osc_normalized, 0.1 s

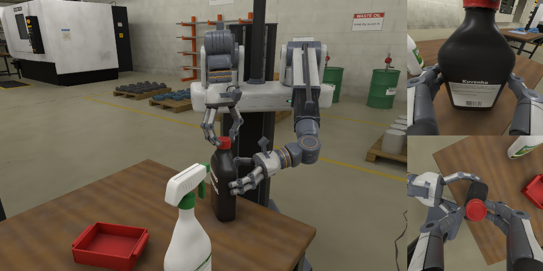R 533 -236 226, 18 4 -98, 42 -91 4, 30, tips 0 -23 145, 12 24 146, -12 23 146. L 534 -222 114, 11 -97 -23, -99 -11 1, 109, tips 0 64 146, 12 -63 147, -12 -62 147. Camera 1208 -343 489, -93 7 -35, 8 100 -2

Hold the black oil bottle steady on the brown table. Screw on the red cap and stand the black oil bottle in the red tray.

[0.001, -0.004, 0.000, 0.001, 0.002, -0.233, 0.77, 0.000, 0.000, 0.000, 0.000, 0.000, 0.000, 0.000, 0.000, 0.000, 0.000, 0.000, 0.000, 0.000, 0.000, 0.000, -0.49, 0.000, 0.000, 0.000, 0.000, 0.000, 0.000, 0.000, 0.000, 0.000]
